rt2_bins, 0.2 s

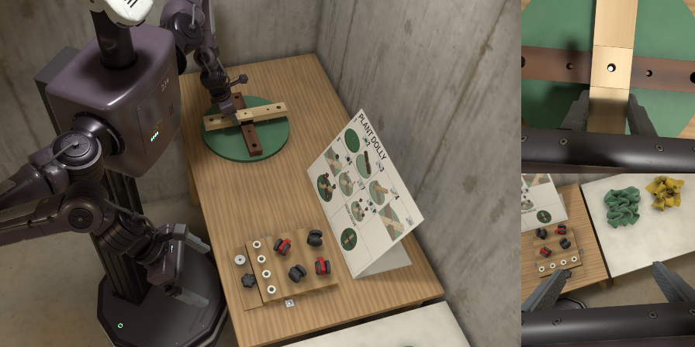R 390 -312 445, 60 24 -76, 40 -91 3, 110. L 127 444 73, 25 20 -95, 62 -79 0, 43. Base. Camera 650 -731 1393, -21 58 -79, 93 37 3

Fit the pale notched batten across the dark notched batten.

0 128 128 128 128 128 128 0 128 128 124 128 128 128 178 128 128 128
